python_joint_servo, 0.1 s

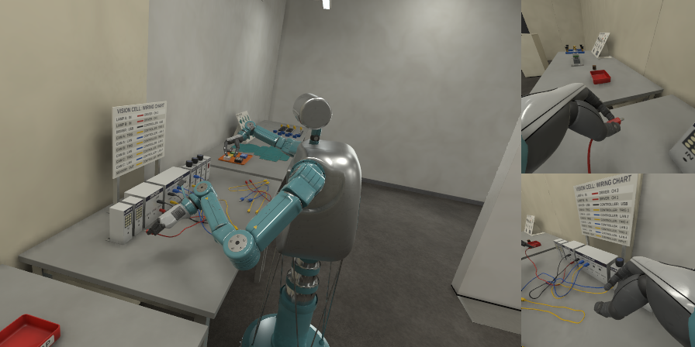R joints 62 64 -35 66 116 -82 -10, 516 -402 232, -23 63 -74, 94 34 0, 16, tips 15 25 124, 15 69 125, 6 43 74. L joints 40 45 -40 117 0 -106 136, 544 356 127, 67 0 -74, 0 -100 0, 1, tips 18 -35 124, 16 -57 125, 7 -46 63. Torso joints 298. Base. Camera 53 1211 694, 16 -94 -31, -97 -22 14
right.servo_j([1.087, 1.125, -0.609, 1.158, 2.033, -1.438, -0.179])
right.gripper.move(0.016)
right.move_thumb(0.015, 0.025, 0.124)
right.move_index(0.015, 0.069, 0.125)
right.move_middle(0.006, 0.043, 0.074)
left.servo_j([0.692, 0.783, -0.694, 2.035, 0.008, -1.846, 2.377])
left.gripper.move(0.001)
left.move_thumb(0.018, -0.035, 0.124)
left.move_index(0.016, -0.057, 0.125)
left.move_middle(0.007, -0.046, 0.063)
torso.move(0.298)
base.move(0.000, 0.000, 0.000)

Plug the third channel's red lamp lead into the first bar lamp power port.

right.move_index(0.015, 0.068, 0.125)
left.gripper.move(0.000)
left.move_thumb(0.017, -0.049, 0.119)
left.move_index(0.019, -0.043, 0.119)
